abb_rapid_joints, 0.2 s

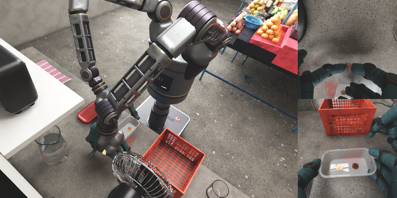R joints 26 57 17 111 49 27 -59, 610 36 58, 7 81 -58, 100 -8 0, 153, tips 0 -94 231, 37 77 235, 0 88 234, -37 81 234. L joints -12 60 -9 80 -15 42 119, 795 63 53, 3 -4 -100, 17 -98 4, 15, tips 0 25 208, 37 -132 228, 0 -19 211, -37 -132 229. Torso joints 232. Camera 1099 378 969, -61 -29 -74, -57 81 15
T_ROB_R: MoveAbsJ [26.2,57.1,17.1,111.3,48.7,27.0,-58.8], vmax, fine, tool0;
T_ROB_R: g_MoveTo 153.3;
T_ROB_R: Set_thumb [0.0,-93.8,231.5];
T_ROB_R: Set_index [36.8,76.5,234.6];
T_ROB_R: Set_middle [0.0,87.9,234.3];
T_ROB_R: Set_ring [-36.8,80.7,234.4];
T_ROB_L: MoveAbsJ [-12.2,60.3,-8.9,79.6,-15.0,41.9,118.6], vmax, fine, tool0;
T_ROB_L: g_MoveTo 15.2;
T_ROB_L: Set_thumb [0.0,24.9,207.7];
T_ROB_L: Set_index [36.8,-131.8,228.1];
T_ROB_L: Set_middle [0.0,-18.7,210.7];
T_ROB_L: Set_ring [-36.8,-131.7,229.1];
Set_torso [232.0];

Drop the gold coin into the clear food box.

T_ROB_R: MoveAbsJ [26.4,57.1,17.2,111.3,48.7,26.9,-59.0], vmax, fine, tool0;
T_ROB_R: g_MoveTo 138.2;
T_ROB_R: Set_thumb [0.0,-87.4,232.4];
T_ROB_R: Set_index [36.9,77.1,234.7];
T_ROB_R: Set_middle [0.0,81.0,234.7];
T_ROB_R: Set_ring [-36.9,78.7,235.1];
T_ROB_L: MoveAbsJ [-9.1,56.9,-5.1,82.8,-16.3,41.2,109.0], vmax, fine, tool0;
T_ROB_L: g_MoveTo 0.4;
T_ROB_L: Set_thumb [0.0,22.1,206.5];
T_ROB_L: Set_index [36.9,-131.4,228.3];
T_ROB_L: Set_middle [0.0,-15.1,208.5];
T_ROB_L: Set_ring [-36.9,-131.6,229.1];
